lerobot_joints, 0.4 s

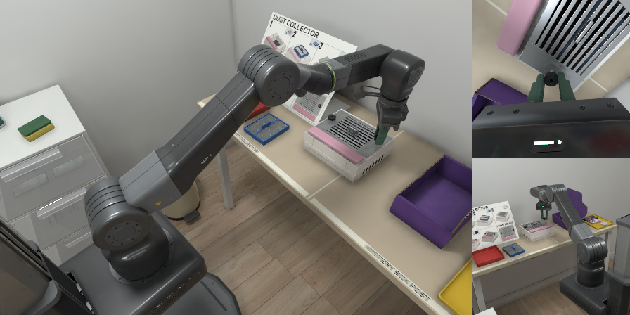R joints 13 70 25 0 85 -138, 769 -232 115, 0 0 -100, 82 57 0, 24. Torso joints 425. Camera 25 -478 765, 43 55 -72, 73 -68 -7
{"j1.pos": 13.1, "j2.pos": 70.0, "j3.pos": 24.8, "j4.pos": 0.0, "j5.pos": 85.3, "j6.pos": -137.8, "grip.pos": 22, "t1.pos": 425.3}

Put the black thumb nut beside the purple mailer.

{"j1.pos": 16.3, "j2.pos": 71.1, "j3.pos": 22.4, "j4.pos": 0.0, "j5.pos": 86.6, "j6.pos": -125.8, "grip.pos": 10, "t1.pos": 425.2}
